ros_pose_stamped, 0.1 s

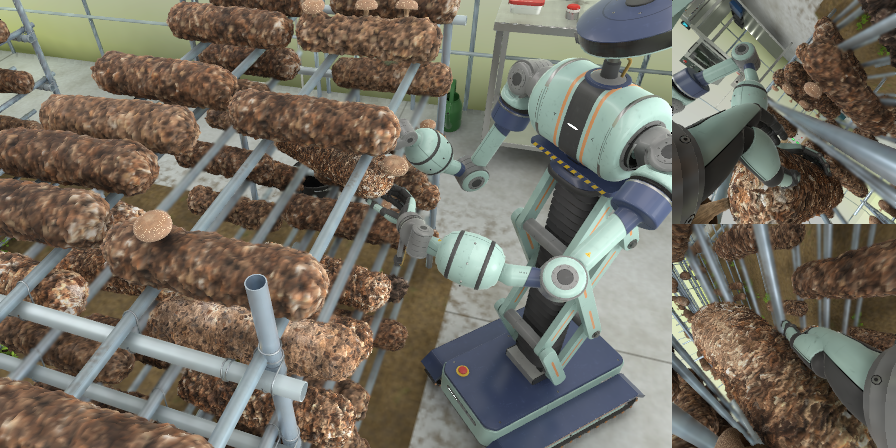R 621 -354 1145, 96 6 29, 29 -36 -89, 0, tips 56 103 75, 23 109 123, 7 102 126, -13 94 121. L 563 -182 1097, 38 -92 8, 86 39 33, 52, tips 16 -13 124, 21 -80 125, 4 -80 125, -13 -81 122. Camera 1103 816 2036, -28 -69 -67, -90 43 -6
right_pose: {position: {x: 0.6211, y: -0.3543, z: 1.1445}, orientation: {x: -0.506, y: 0.318, z: -0.652, w: 0.467}}
right_gripper: {position: 0.0000}
right_thumb: {thumb_x: 0.0556, thumb_y: 0.1032, thumb_z: 0.0753}
right_index: {index_x: 0.0228, index_y: 0.1091, index_z: 0.1228}
right_middle: {middle_x: 0.0073, middle_y: 0.1018, middle_z: 0.1258}
right_ring: {ring_x: -0.0128, ring_y: 0.0945, ring_z: 0.1212}
left_pose: {position: {x: 0.5630, y: -0.1820, z: 1.0974}, orientation: {x: 0.465, y: 0.494, z: -0.300, w: 0.671}}
left_gripper: {position: 0.0516}
left_thumb: {thumb_x: 0.0159, thumb_y: -0.0133, thumb_z: 0.1244}
left_index: {index_x: 0.0210, index_y: -0.0799, index_z: 0.1251}
left_middle: {middle_x: 0.0042, middle_y: -0.0798, middle_z: 0.1254}
left_ring: {ring_x: -0.0125, ring_y: -0.0814, ring_z: 0.1219}

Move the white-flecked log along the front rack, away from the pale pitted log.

right_pose: {position: {x: 0.5850, y: -0.3875, z: 1.1492}, orientation: {x: -0.501, y: 0.320, z: -0.662, w: 0.457}}
right_index: {index_x: 0.0234, index_y: 0.0989, index_z: 0.1267}
right_middle: {middle_x: 0.0043, middle_y: 0.0872, middle_z: 0.1258}
right_ring: {ring_x: -0.0128, ring_y: 0.0946, ring_z: 0.1212}
left_pose: {position: {x: 0.5300, y: -0.2141, z: 1.0986}, orientation: {x: 0.469, y: 0.489, z: -0.308, w: 0.668}}
left_gripper: {position: 0.0492}
left_thumb: {thumb_x: 0.0127, thumb_y: -0.0158, thumb_z: 0.1244}
left_index: {index_x: 0.0210, index_y: -0.0796, index_z: 0.1251}
left_middle: {middle_x: 0.0042, middle_y: -0.0800, middle_z: 0.1255}
left_ring: {ring_x: -0.0126, ring_y: -0.0773, ring_z: 0.1209}
